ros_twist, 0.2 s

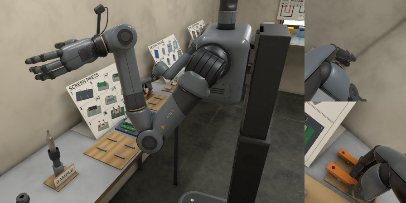R 541 -369 828, 0 0 -100, 99 -15 0, 13, tips 17 33 123, 25 62 125, 6 62 125, -13 40 63. L 484 431 1347, 98 6 -17, 9 -98 16, 96, tips 17 13 122, 29 -106 123, 6 -107 125, -18 -107 121. Base. Camera -34 920 1545, 34 -81 -48, -93 -37 -3

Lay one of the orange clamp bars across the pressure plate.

right_twist: {linear: {x: -0.079, y: 0.011, z: 0.107}, angular: {x: 0.00, y: 0.00, z: 0.00}}
right_gripper: {position: 0.000}
right_thumb: {thumb_x: 0.000, thumb_y: 0.000, thumb_z: 0.000}
right_index: {index_x: 0.000, index_y: -0.007, index_z: -0.003}
right_middle: {middle_x: 0.000, middle_y: -0.006, middle_z: -0.002}
right_ring: {ring_x: 0.000, ring_y: 0.000, ring_z: -0.005}
left_twist: {linear: {x: 0.000, y: 0.000, z: 0.000}, angular: {x: 0.00, y: 0.00, z: 0.00}}
left_gripper: {position: 0.096}
left_thumb: {thumb_x: 0.000, thumb_y: 0.000, thumb_z: 0.000}
left_index: {index_x: 0.000, index_y: 0.000, index_z: 0.000}
left_middle: {middle_x: 0.000, middle_y: 0.000, middle_z: 0.000}
left_ring: {ring_x: 0.000, ring_y: 0.000, ring_z: 0.000}
cmd_vel: {linear: {x: 0.000, y: 0.000}, angular: {z: 0.00}}
